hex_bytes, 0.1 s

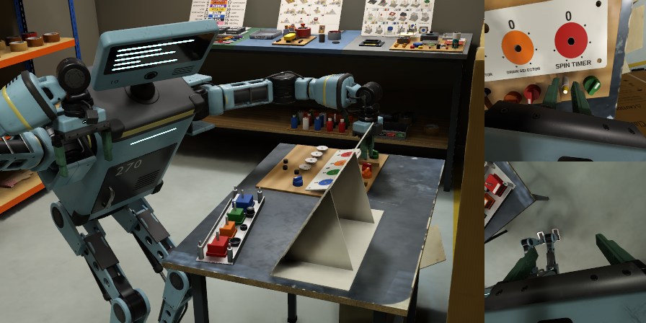R -383 498 1268, 0 100 0, -68 0 -74, 110. L 394 735 1861, 0 100 1, 71 -1 71, 24. Base. Camera 776, -1 37 93, 100 4 0

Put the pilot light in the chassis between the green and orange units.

800800800800800800000800800800800800800FFF800800800
